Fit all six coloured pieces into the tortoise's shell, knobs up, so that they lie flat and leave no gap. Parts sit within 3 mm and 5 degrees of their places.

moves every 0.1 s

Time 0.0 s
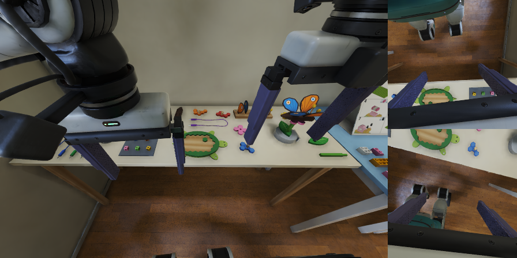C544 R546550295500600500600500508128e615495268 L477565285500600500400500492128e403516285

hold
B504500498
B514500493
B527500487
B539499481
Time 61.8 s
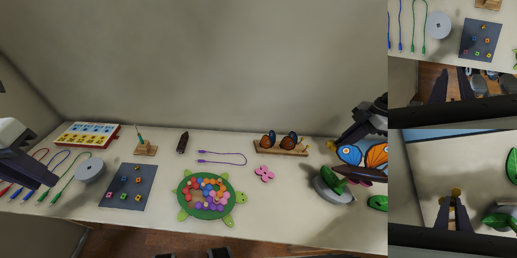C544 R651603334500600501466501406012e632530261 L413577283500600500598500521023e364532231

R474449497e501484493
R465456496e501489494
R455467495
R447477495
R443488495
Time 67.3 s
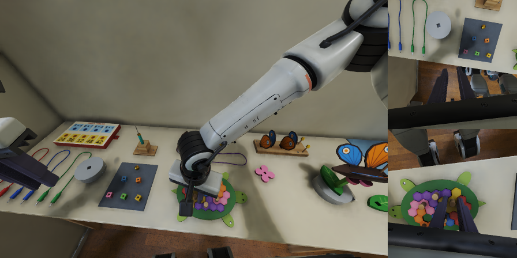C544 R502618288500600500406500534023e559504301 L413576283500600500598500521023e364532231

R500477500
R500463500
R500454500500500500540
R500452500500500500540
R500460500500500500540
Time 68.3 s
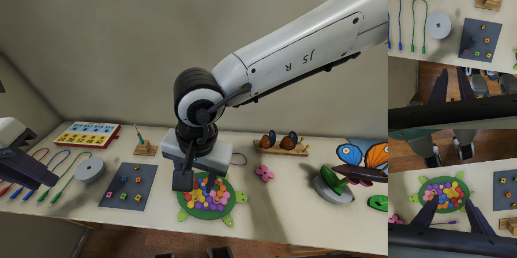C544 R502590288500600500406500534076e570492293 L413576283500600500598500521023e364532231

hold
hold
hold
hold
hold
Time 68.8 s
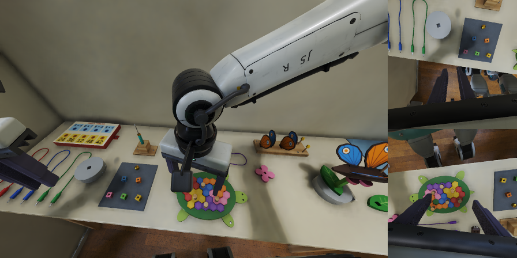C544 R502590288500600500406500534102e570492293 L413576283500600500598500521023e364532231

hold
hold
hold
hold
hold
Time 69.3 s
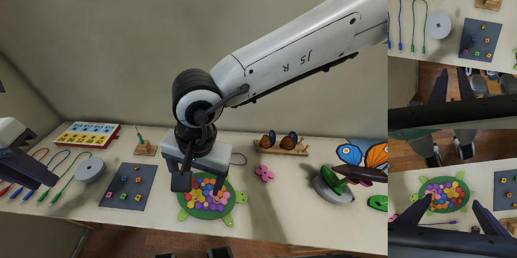C544 R502590288500600500406500534102e570492293 L413576283500600500598500521023e364532231

done
